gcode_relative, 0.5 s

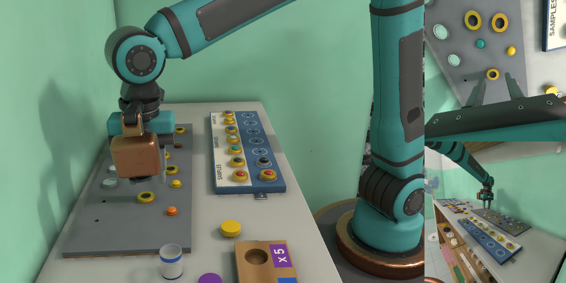R 618 356 61, -1 0 -100, -98 -18 1, 43. Camera 401 948 414, 14 -90 -42, -99 -15 -2

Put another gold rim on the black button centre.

G91 G1 X0.9 Y-0.5 Z-8.0
